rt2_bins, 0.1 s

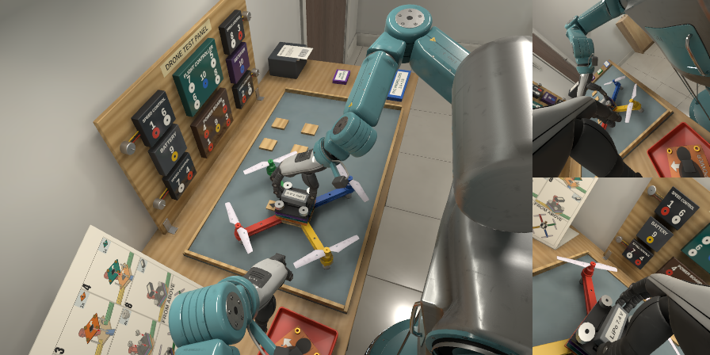R 491 -83 105, 5 11 -99, 99 13 7, 57, tips 16 10 124, 24 82 125, 6 81 125. L 395 195 182, 0 0 -100, -8 100 0, 96, tips 15 12 123, 21 -104 125, 4 -106 125. Base. Camera 234 378 778, 38 -54 -75, -88 -47 -11

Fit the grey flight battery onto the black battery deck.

0 128 127 128 128 128 128 144 128 128 128 128 128 128 128 128 128 128 128 128 128 128 128 0 128 128 128 128 128 128 128 128 128 128 128 128
